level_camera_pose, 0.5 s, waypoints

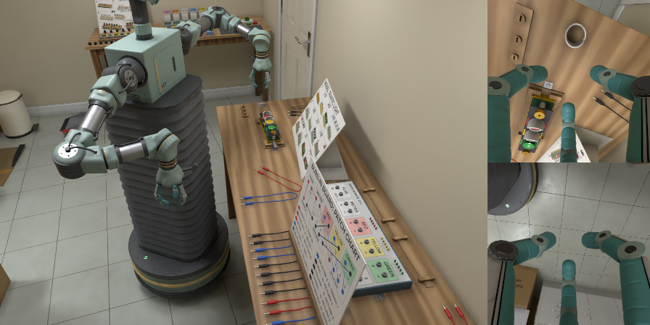R -286 907 1049, -2 100 -2, -9 -2 -100, 35, tips 0 -25 147, 22 13 147, -22 13 147. L 63 872 1905, 1 100 0, 51 0 86, 56, tips 0 36 146, 31 -18 146, -31 -18 147. Base. Camera 1016, -2 58 81, 100 4 0
R429727512498600498491498400035t500500500i500500500m500500500 L516718726501600500551500586056t500500500i500500500m500500500 B500500500

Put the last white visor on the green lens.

R429727511498600499491498400035 L516718725501600500551499586056i501500500 B484529500
